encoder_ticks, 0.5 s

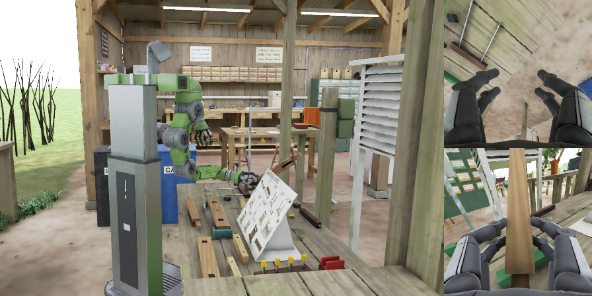R joints -3 -39 49 71 66 95 -12, 395 -426 831, 23 -97 -11, -97 -22 -14, 32, tips 18 -22 145, 18 26 146, -18 25 145, -18 -23 145. L joints -14 -1 84 40 117 161 27, 529 50 976, 7 -16 -98, 18 97 -14, 64, tips 18 40 147, 18 -40 147, -18 -40 147, -18 40 147. Torso joints 648. Base. Camera -1293 -1358 1364, 81 56 -18, 57 -82 1
2010,1607,2604,2852,2801,3123,1910,32,18,-22,145,18,26,146,-18,25,145,-18,-23,145,1888,2040,3008,2508,3380,3882,2351,64,18,40,147,18,-40,147,-18,-40,147,-18,40,147,648,0,0,2048

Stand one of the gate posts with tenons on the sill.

1791,1618,2574,2830,2661,3158,1886,17,18,21,117,18,-35,96,-18,-35,96,-18,34,99,1808,2341,2852,2396,3407,3884,2369,64,18,39,147,18,-39,147,-18,-40,147,-18,39,147,650,0,0,2048
